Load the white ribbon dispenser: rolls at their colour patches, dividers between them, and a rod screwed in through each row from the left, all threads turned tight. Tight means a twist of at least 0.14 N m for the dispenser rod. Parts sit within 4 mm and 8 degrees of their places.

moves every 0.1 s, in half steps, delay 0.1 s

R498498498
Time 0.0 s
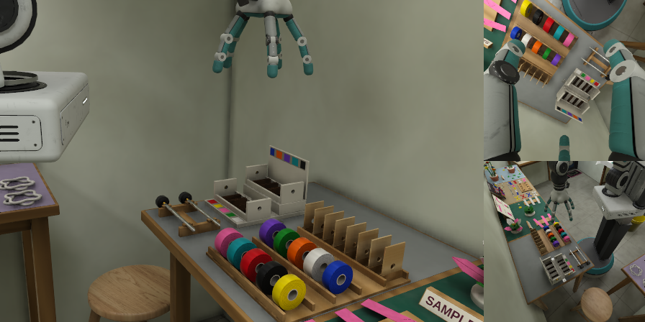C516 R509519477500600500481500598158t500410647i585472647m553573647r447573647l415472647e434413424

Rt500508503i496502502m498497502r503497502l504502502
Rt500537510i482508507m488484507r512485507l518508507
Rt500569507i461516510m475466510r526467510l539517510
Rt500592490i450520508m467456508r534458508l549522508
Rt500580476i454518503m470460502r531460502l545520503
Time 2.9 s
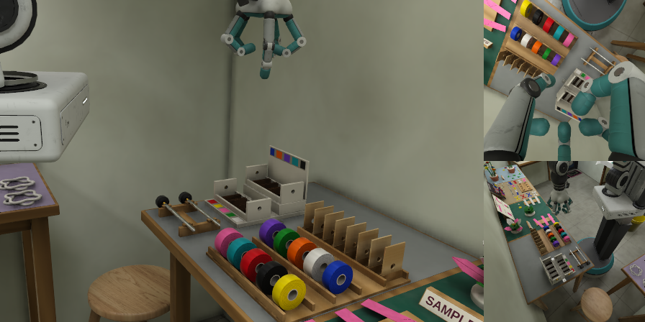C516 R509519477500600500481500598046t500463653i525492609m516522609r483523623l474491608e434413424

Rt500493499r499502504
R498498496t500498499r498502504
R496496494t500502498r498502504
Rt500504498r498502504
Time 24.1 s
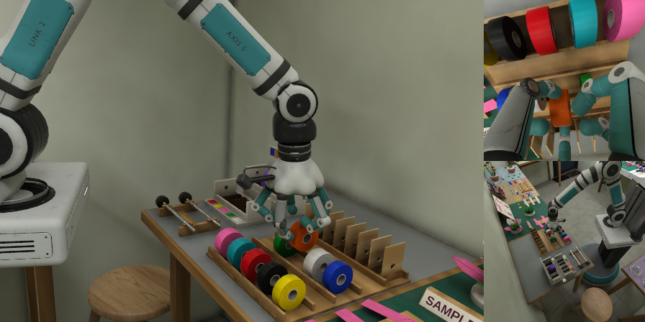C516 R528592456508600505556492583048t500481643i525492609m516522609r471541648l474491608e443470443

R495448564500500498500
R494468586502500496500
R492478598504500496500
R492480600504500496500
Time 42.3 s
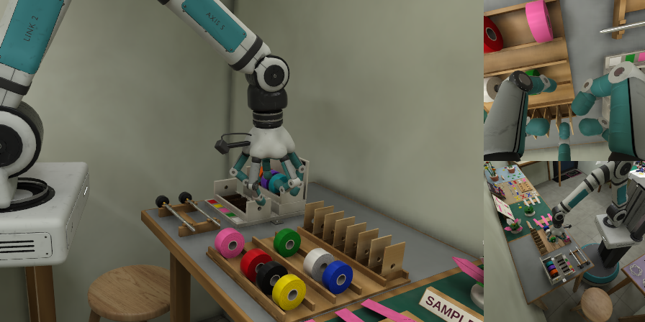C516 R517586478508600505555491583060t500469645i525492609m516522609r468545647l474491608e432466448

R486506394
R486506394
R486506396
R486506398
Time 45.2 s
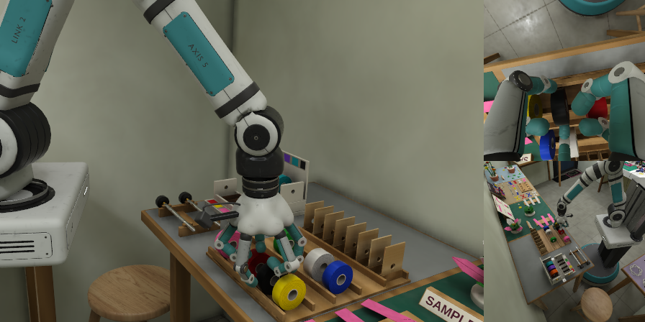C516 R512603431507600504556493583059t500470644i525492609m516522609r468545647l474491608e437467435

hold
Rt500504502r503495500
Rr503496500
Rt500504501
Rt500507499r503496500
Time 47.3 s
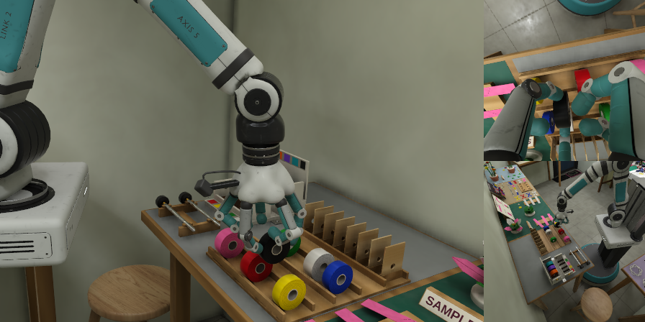C516 R512588434508600504556492583048t500484642i525492609m516522609r470543648l474491608e428464436

R504474592502500496500
R502484602
R504484604502500498500
R504484602504500496500
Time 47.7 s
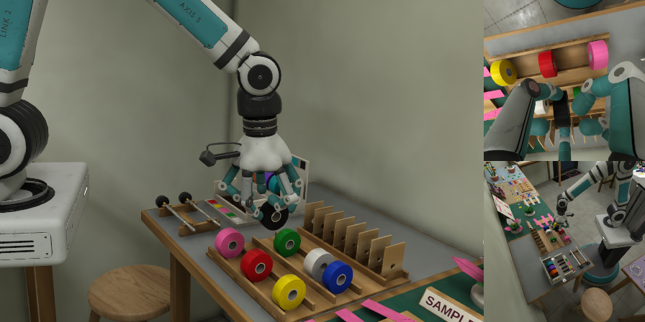C516 R513582454509599505556491583048t500483643i525492609m516522609r470543648l474491608e423463440

R502486600
R502486602504500496500
R504486602504500496500
R508486600504498494500
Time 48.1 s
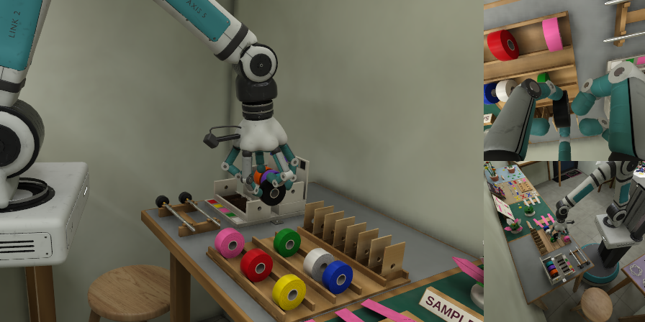C516 R513580477512599507555488582048t500483643i525492609m516522609r470543648l474491608e424463445

R512490598506498490500
R522496599510498484500
R530500595514498478500
R534504593515498474500
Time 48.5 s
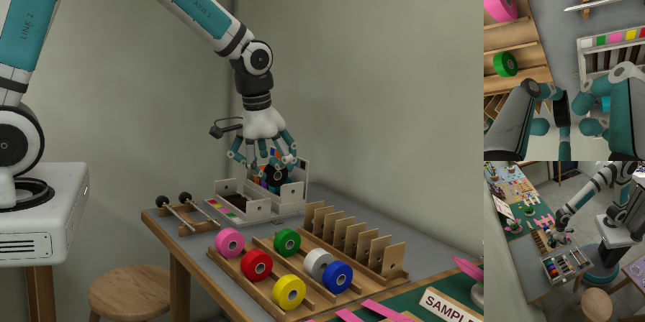C516 R517578499521597511553479582048t500483643i525492609m516522609r470543648l474491608e427465450

R536506589515498474500
R530510579515498476500
R523514561510498482500
R515516538506498490500
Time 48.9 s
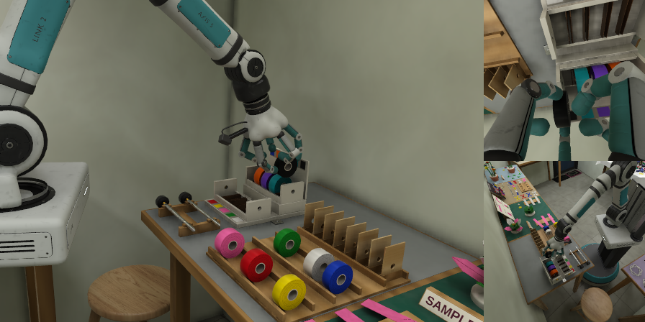C516 R524580518536591521547463580048t500483643i525492609m516522609r470543648l474491608e431467456

R508514520504500494500
R502508504
R498502498
hold
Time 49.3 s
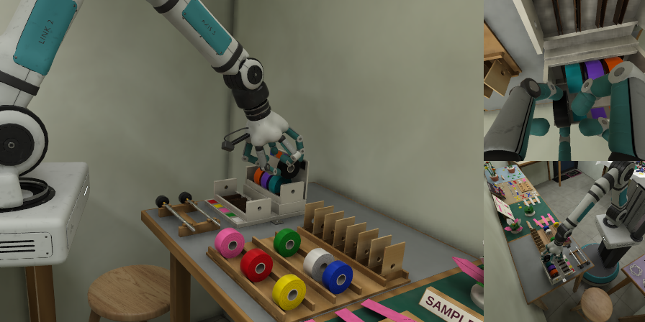C516 R526583523539589523546460579048t500483643i525492609m516522609r470543648l474491608e433469460

R498498498
hold
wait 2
R500496496
hold
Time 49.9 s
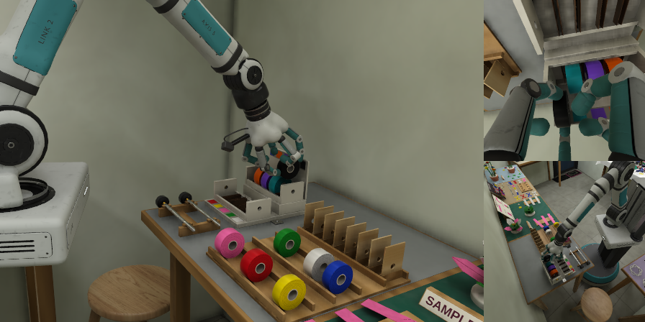C516 R526583523539589523546459579048t500483643i525492609m516522609r470543648l474491608e433469460

hold
hold
R498510496500498500500
R498524496498498500500
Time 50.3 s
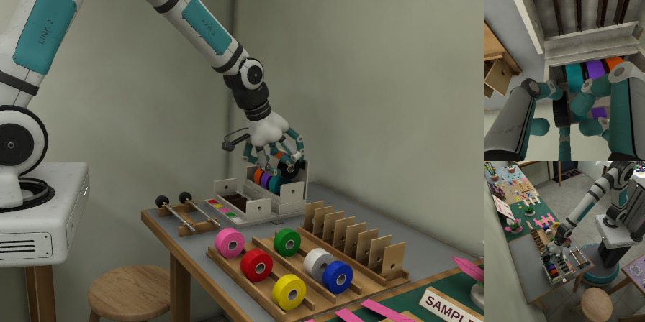C516 R526583522539589523545459579048t500482643i525492609m516522609r470543648l474491608e433469460

R500530492
R502528490
R502526490500500498500
R500526494
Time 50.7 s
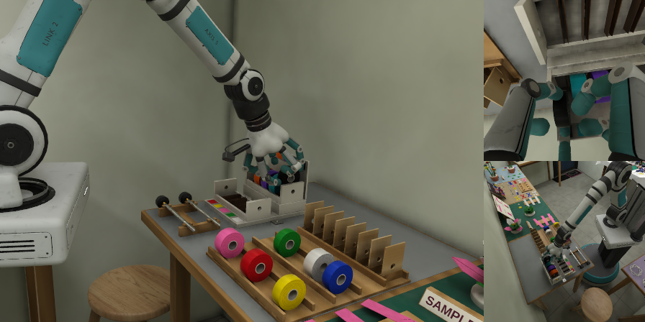C516 R527590521539589522545460580048t500483643i525492609m516522609r470543648l474491608e436470461

R498524498
R498520498
R498516498
R498512498
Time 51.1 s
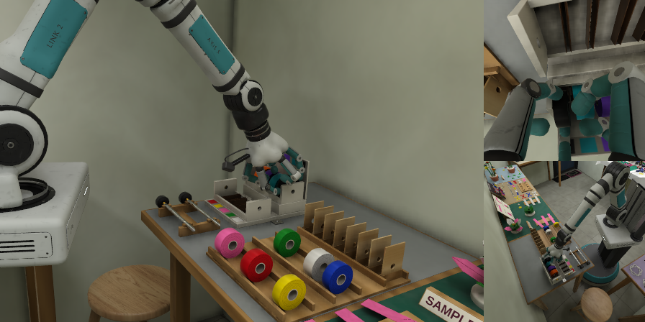C516 R527595521540589522545460580048t500483643i525492609m516522609r470543648l474491608e439472463

hold
hold
hold
R498498498t500495500r497503499
Rr498502499
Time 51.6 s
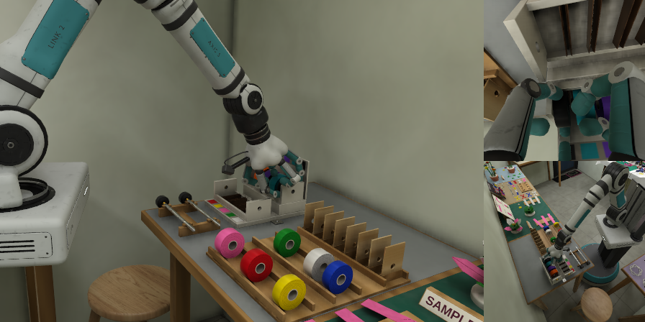C516 R527597521540589522545460580048t500483643i525492609m516522609r470543648l474491608e439472464

Rt500495500r497501499
R498498498t500495500r498501499
Rt500495500r498502499
R498498498t500495500r498503500
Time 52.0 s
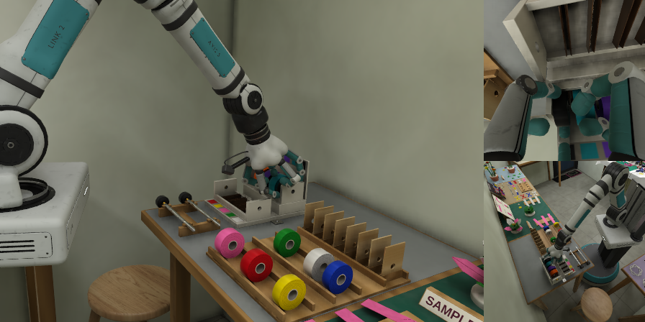C516 R527596521540589522545460580052t500479642i525492609m516522609r468543647l474491608e439472464

Rt500493501r498504500
Rt500491503r499504501
Rt500488505r500503501
Rt500488505r501503501
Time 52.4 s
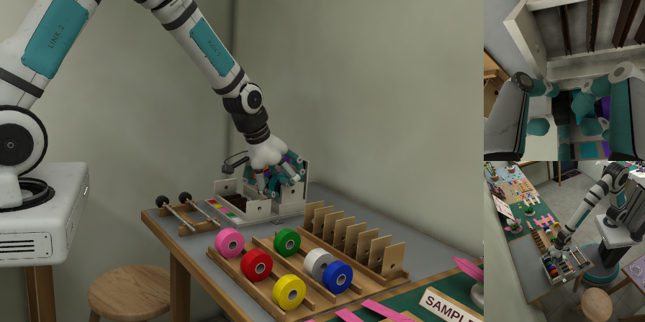C516 R526596521540589522545460580055t500475641i525492609m516522609r468544647l474491608e439472464

hold
hold
R496494496t500493503r499501499
R494482492t500490503r499502499
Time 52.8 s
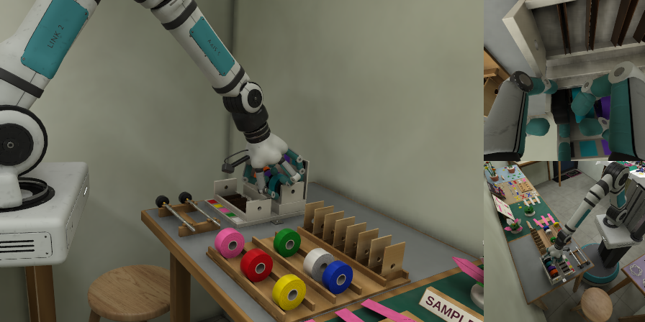C516 R527596521540589522545460580057t500471644i525492609m516522609r469544648l474491608e439472464

R488464486498500506500t500490503r498502499
R486452480494500512500t500495500r499501500
R487456472490500522500t500503499r500499500
R485470464485502530500t500507498r500499500
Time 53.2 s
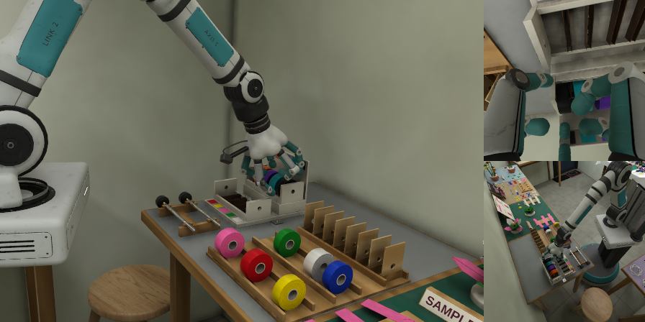C516 R525589519536591520546464581066t500460647i525492609m516522609r468546647l474491608e436470461

R487478458483502532500
R489482448485502530500t500504499
R500488430487502524500
R510494412492502518500
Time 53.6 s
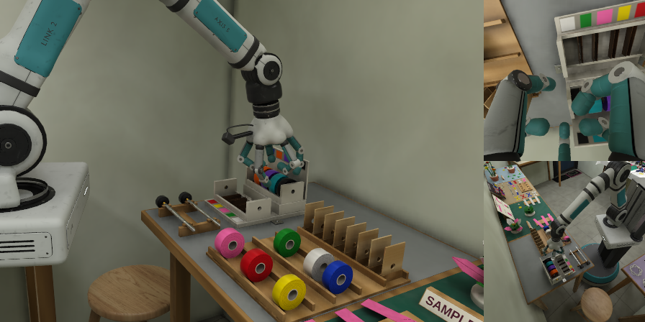C516 R522585510515598509553484583061t500467645i525492609m516522609r468545647l474491608e437470459

R518500402
R522504398
R524506399
R524506399
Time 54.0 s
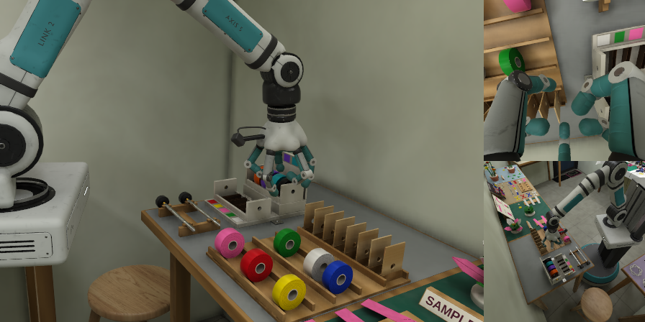C516 R525585492507600505555492583060t500468645i525492609m516522609r468545647l474491608e440470453

R524506399498500500500
R526506399
R526506397
R524508397
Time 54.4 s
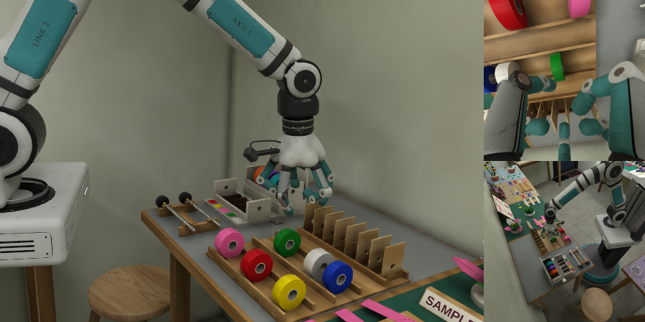C516 R532586468507600505555492583060t500468645i525492609m516522609r468545647l474491608e442470447

R524508399
R524506401
R522504410
R518504424
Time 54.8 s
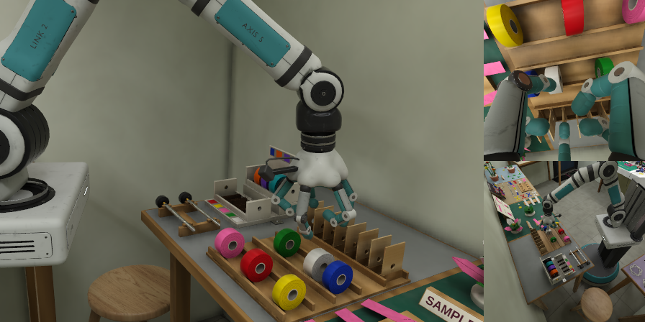C516 R538588446507600505555492583060t500468645i525492609m516522609r468545647l474491608e447472440

R513502448
R507502468
R502498486
hold
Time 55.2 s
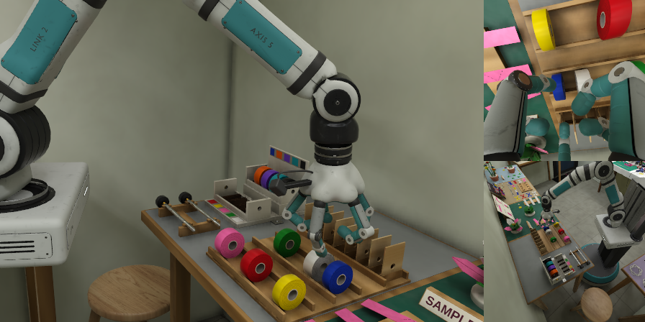C516 R541589435507600505555492583060t500468645i525492609m516522609r468545647l474491608e449474436

hold
hold
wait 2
R498500500
hold
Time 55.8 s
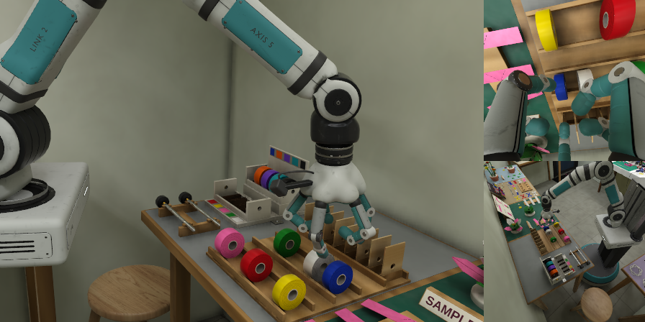C516 R541589434507600504555492583060t500468645i525492609m516522609r468545647l474491608e449474436

hold
hold
R498506500t500502499
R498516500
R498528498
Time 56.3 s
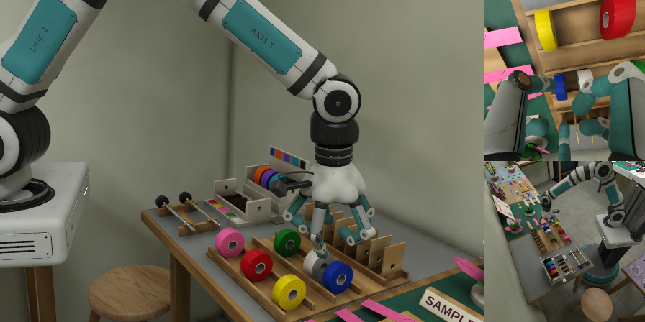C516 R541590434507600504555492583060t500468645i525492609m516522609r468545647l474491608e450474436

R498538498500502500500
R498544500
R498542500
R498532498
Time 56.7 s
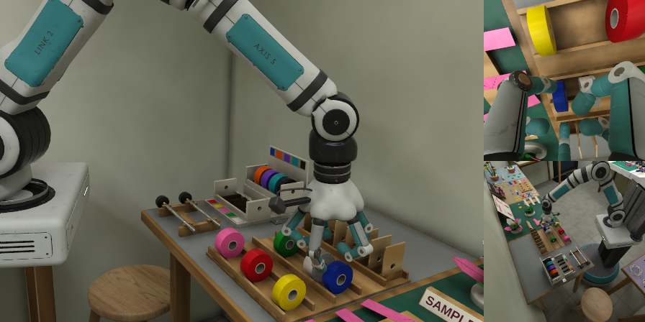C516 R541598434507600504555492583059t500470644i525492609m516522609r468545647l474491608e453476436

R498520498
R498510500
R498502500
hold
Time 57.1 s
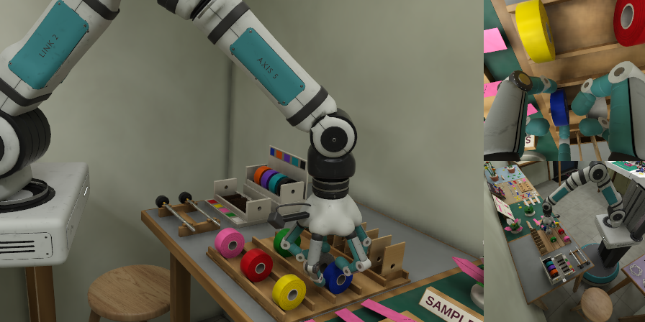C516 R541603434507600504555492583059t500470644i525492609m516522609r468545647l474491608e456478435

hold
Rt500503502r503495500
hold
Rt500504501
Rt500506499r503496500
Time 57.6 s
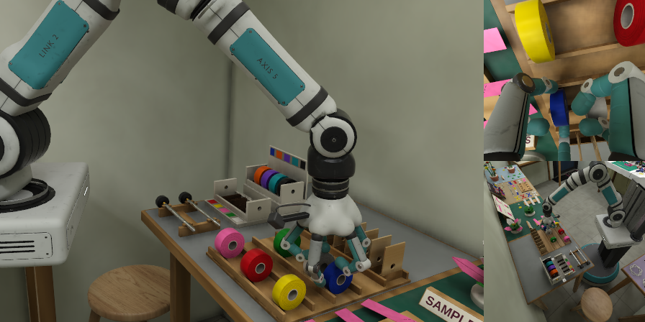C516 R541603434507600504555492583056t500472645i525492609m516522609r469542647l474491608e456478435

Rt500507498r503496500
Rt500508498r503496500
Rt500508497r503496500
Rt500510496
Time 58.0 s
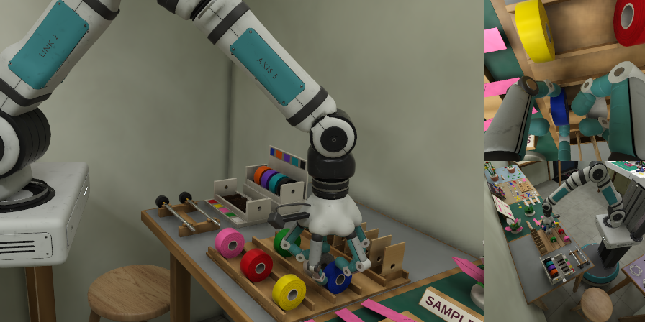C516 R541603434507600504555492583049t500478645i525492609m516522609r471540647l474491608e456478435

hold
Rt500506497
Rt500503498
Rt500499499
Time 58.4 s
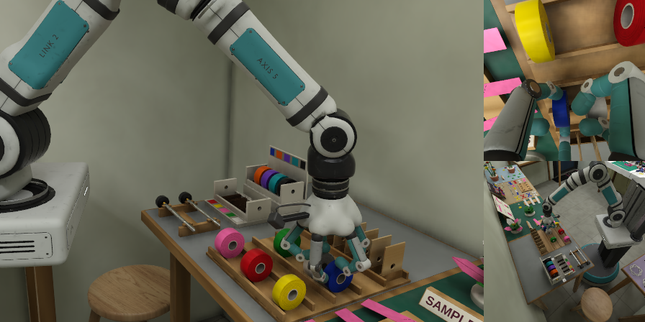C516 R541603434507600504555492583048t500483643i525492609m516522609r470542648l474491608e456478435

R498496498
R498488498
R498474498t500504498
R498450498t500506497
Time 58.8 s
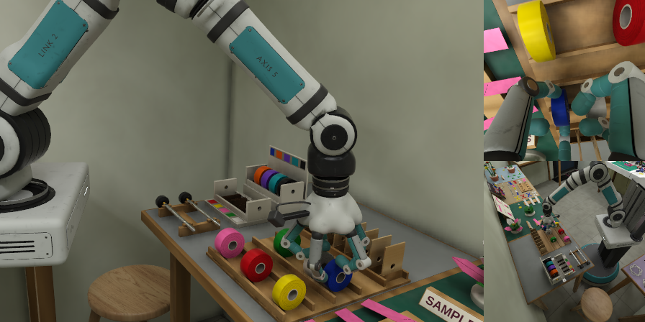C516 R541602434507600504555492583049t500479643i525492609m516522609r471541648l474491608e456478435

R496432502
R492426522500502498500
R487434548502500498500
R480454576502500498500
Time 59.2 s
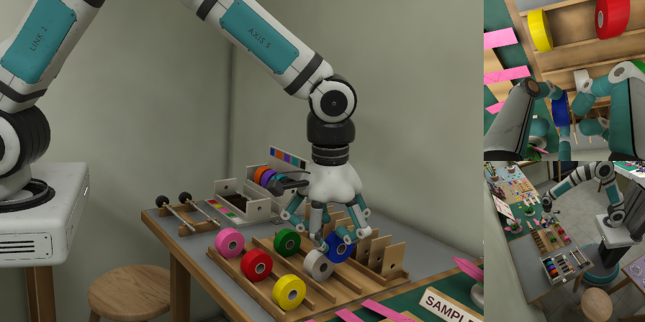C516 R540588437509600504556492582048t500482642i525492609m516522609r471542648l474491608e449473436

R476476595502500498500
R476484603
R474486603502500498500
R474486601502500496500
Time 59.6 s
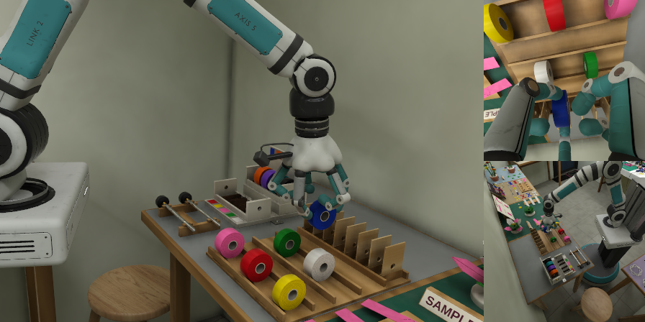C516 R535583458510599505556490582048t500482642i525492609m516522609r471542648l474491608e442470442

R474486599
R476484601504498498500
R476484601504500498500
R474486601504500496500
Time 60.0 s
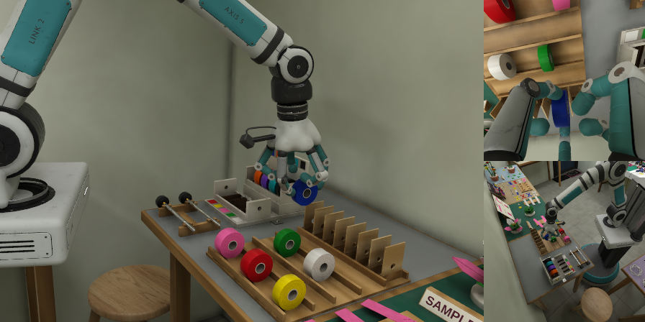C516 R529580480512599506555488583048t500482642i525492609m516522609r471542648l474491608e437468448

R474488599504500494500
R472492599506498492500
R470496599508498490500
R468498599508498486500
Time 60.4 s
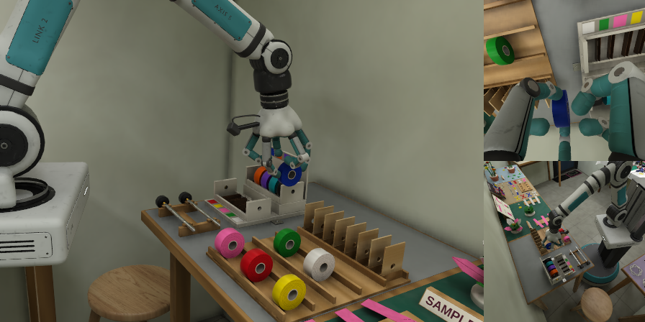C516 R524578500516598509555484582048t500482642i525492609m516522609r471542648l474491608e434468454

R468500599510498484500
R466502599510498484500
R466504597510500484500
R468504599510498482500
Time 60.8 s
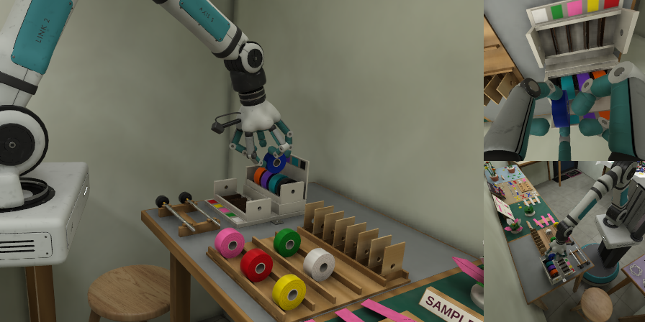C516 R517579525527595516551472581048t500482642i525492609m516522609r471542648l474491608e431468459

R468504597510498484500
R472506585508498486500
R480510568506498488500
R489516542504500494500
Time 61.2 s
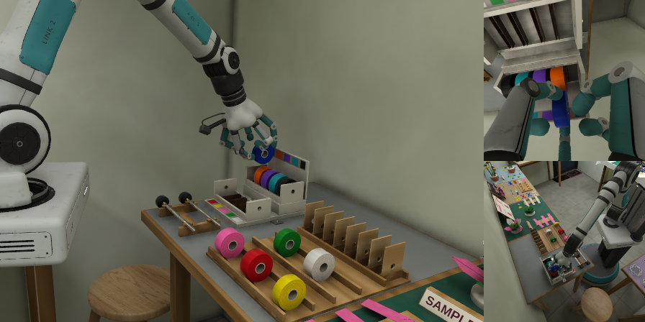C516 R511580543537591521547463580048t500482642i525492609m516522609r471542648l474491608e429469466

R496514520
R500508506
hold
hold
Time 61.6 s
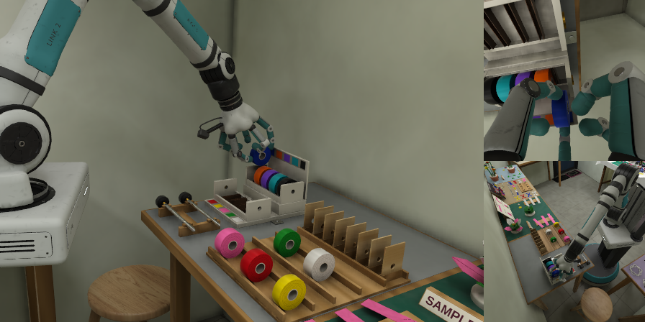C516 R510583549539589522546460579048t500482642i525492609m516522609r471542648l474491608e430471470

hold
hold
hold
R500496496
hold
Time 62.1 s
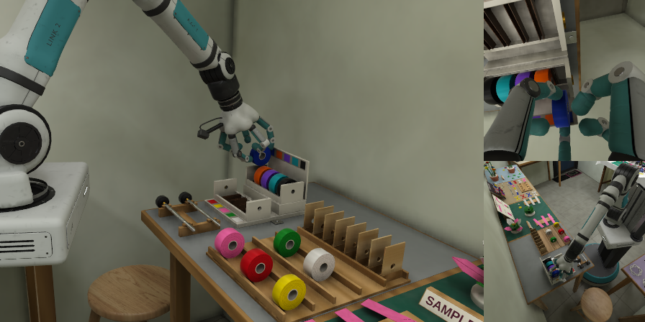C516 R510583549539589523546460579048t500482642i525492609m516522609r471542648l474491608e430471470

hold
hold
R498510498500498498500
R498524500498498498500
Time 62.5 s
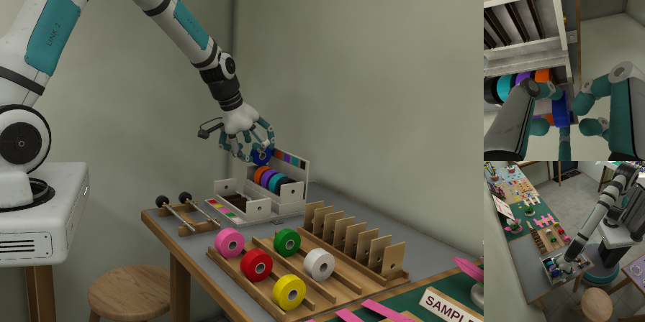C516 R510583549539589523546460579048t500482642i525492609m516522609r471542648l474491608e430471470

R496530502
R496528506
R494526504
R496526502
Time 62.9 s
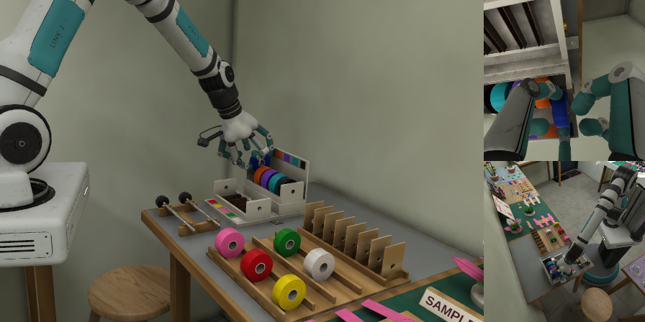C516 R510588550539589522545460580048t500482642i525492609m516522609r471542648l474491608e432473473

R498524498
R500520496
R498516496
R498510498
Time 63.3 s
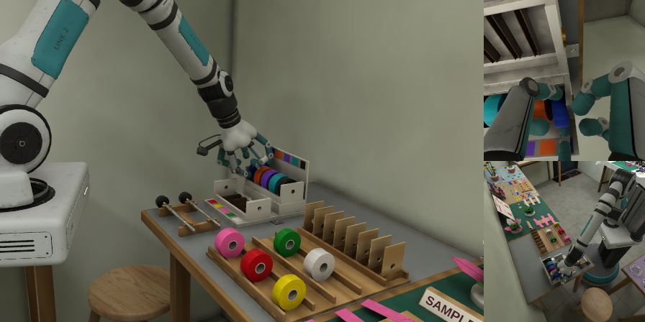C516 R510595550539589522545460580048t500482642i525492609m516522609r471542648l474491608e434475475

R498504498
hold
hold
hold
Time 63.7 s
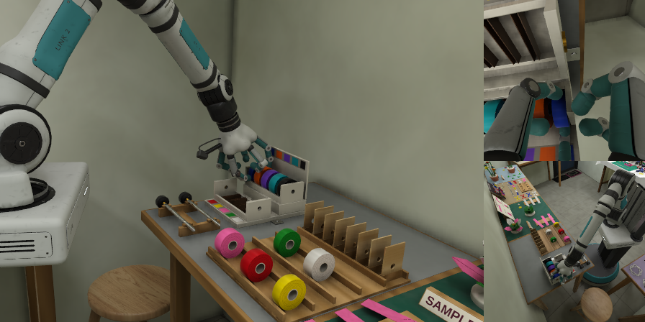C516 R510597550539589522545460580048t500482642i525492609m516522609r471542648l474491608e435475476

Rt500495500r497503499
Rr498502499
Rt500495500r497501499
Rt500495500r497502499
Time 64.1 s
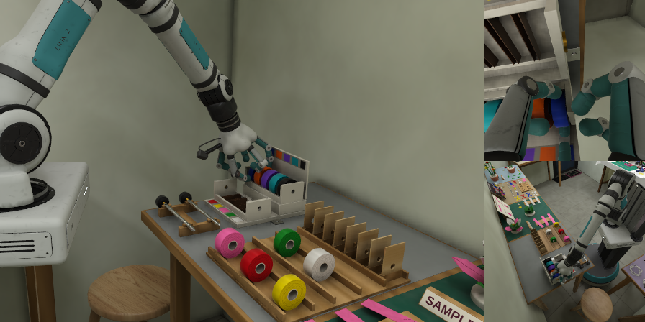C516 R510597550539589522545460580051t500479642i525492609m516522609r470543648l474491608e435475476

Rt500494501
Rt500492502r497503500
Rt500493502r497505500
Rt500495502r498505500
